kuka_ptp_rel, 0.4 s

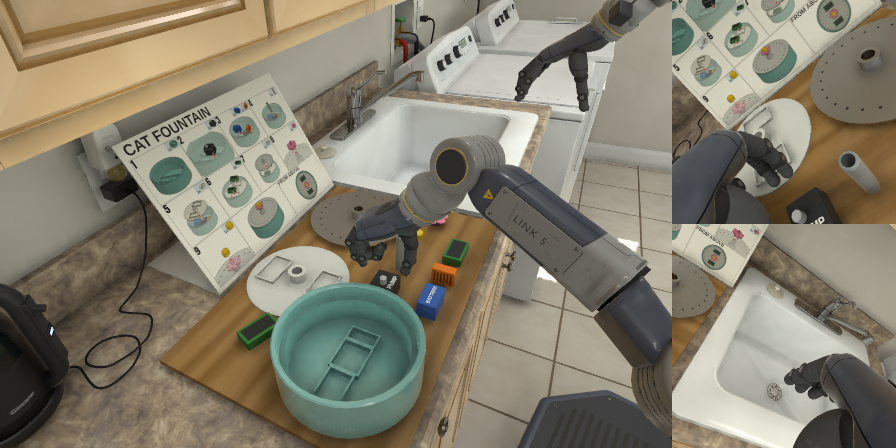R joints 28 108 -77 119 -105 94 -89, 406 -48 1145, 0 0 -100, 100 0 0, 96, tips 15 -12 123, 21 106 124, 4 106 125, -13 107 122, -28 104 102. L joints 81 60 -77 103 47 -73 25, 491 387 995, 0 0 -100, -98 -18 0, 54, tips 15 -12 124, 24 -81 125, 6 -81 125, -10 -40 66, -22 -39 60. Torso joints 640. Base. Camera 198 817 1441, 55 -60 -58, -77 -64 -6

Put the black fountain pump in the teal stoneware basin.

R: PTP_REL {A1 0.00, A2 0.03, A3 0.07, A4 -0.05, A5 0.08, A6 0.03, A7 -0.06}
L: PTP_REL {A1 0.06, A2 -0.55, A3 -0.54, A4 -0.31, A5 -0.59, A6 0.59, A7 -0.08}
L: GRIP(54.2)
